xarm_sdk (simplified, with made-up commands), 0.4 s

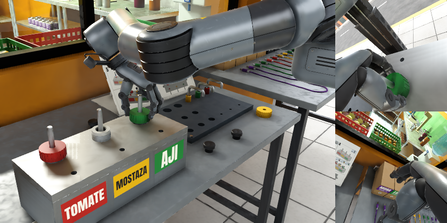R 434 -396 466, -1 0 -100, 90 -43 -1, 96, tips 17 -13 122, 29 106 123, 6 107 125, -18 107 121. L 462 272 150, -2 -1 -100, 92 39 -2, 47, tips 22 -14 124, 26 -78 125, 6 -76 124, -14 -43 57. Base. Camera -67 907 543, 51 -74 -43, -82 -58 3
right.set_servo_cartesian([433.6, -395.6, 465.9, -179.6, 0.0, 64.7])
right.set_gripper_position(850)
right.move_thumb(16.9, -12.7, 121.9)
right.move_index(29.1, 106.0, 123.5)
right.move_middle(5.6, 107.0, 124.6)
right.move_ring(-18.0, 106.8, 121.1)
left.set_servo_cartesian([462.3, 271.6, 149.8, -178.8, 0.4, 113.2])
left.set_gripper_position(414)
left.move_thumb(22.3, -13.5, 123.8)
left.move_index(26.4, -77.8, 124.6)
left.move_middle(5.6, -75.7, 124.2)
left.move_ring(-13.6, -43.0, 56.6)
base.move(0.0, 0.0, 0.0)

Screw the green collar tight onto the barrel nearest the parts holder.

right.set_servo_cartesian([431.8, -396.3, 465.7, -179.6, 0.0, 64.7])
left.set_servo_cartesian([460.6, 272.9, 149.7, -178.9, 0.1, 112.5])
left.set_gripper_position(441)
left.move_thumb(22.3, -11.4, 123.9)
left.move_index(26.4, -80.0, 124.6)
left.move_middle(5.6, -76.8, 124.2)
left.move_ring(-13.5, -43.1, 56.6)
base.move(0.0, 0.1, 0.0)
